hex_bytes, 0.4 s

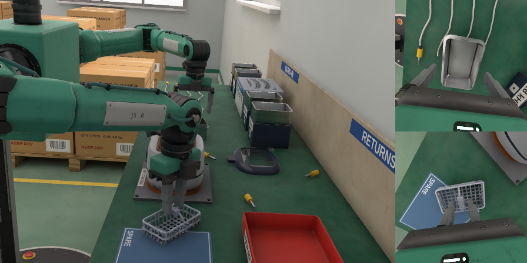R -24 441 786, -1 100 1, 62 0 78, 29. L 8 405 1403, -1 100 0, 98 1 19, 110. Base. Camera 504, 2 33 94, 100 -7 0

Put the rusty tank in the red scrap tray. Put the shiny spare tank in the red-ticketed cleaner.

8BA8DB5978077F1A86601800800800800800800000800800800
